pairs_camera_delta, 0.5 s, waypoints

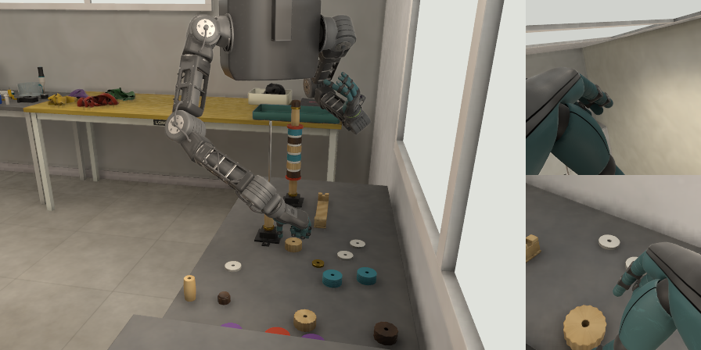R 94 182 1348, 0 73 68, 100 2 -3, 44, tips 15 7 124, 15 87 126, 6 44 74, -10 40 66. L 237 -316 1466, -77 -58 -28, -32 -4 95, 96, tips 15 12 123, 21 -106 124, 4 -106 125, -13 -107 122. Base. Camera 695, 1 -94 -34

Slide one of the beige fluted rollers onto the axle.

R: position x=+1 y=+15 z=+5 rotation rx=-0.4 ry=+0.3 rz=+0.0 grip=+1 thumb thumb_x=+0 thumb_y=-1 thumb_z=+0 index index_x=+0 index_y=+0 index_z=+0 middle middle_x=+0 middle_y=+0 middle_z=+0 ring ring_x=+0 ring_y=+0 ring_z=+0 | L: position x=+0 y=+0 z=+0 | base forward=+0 left=+0 turn_left=+0.0
